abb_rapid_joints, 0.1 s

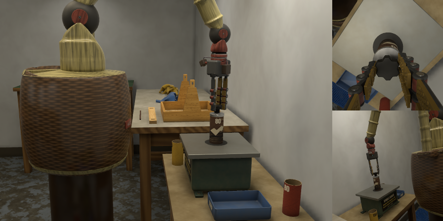R joints -23 19 39 94 0 28 55, 510 201 326, -1 -1 -100, 54 84 -1, 37. Torso joints 425. Base. Camera 596 -1128 574, -21 96 -20, 98 22 0
MoveAbsJ [-22.6,19.1,38.8,94.0,-0.3,28.2,55.3], vmax, fine, tool0;
g_MoveTo 37.3;
Set_torso [425.1];
Set_base [0.0,0.0,0.0];

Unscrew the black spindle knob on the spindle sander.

MoveAbsJ [-22.5,19.0,38.8,94.0,0.3,28.3,25.2], vmax, fine, tool0;
g_MoveTo 31.5;
Set_base [0.1,0.0,0.0];
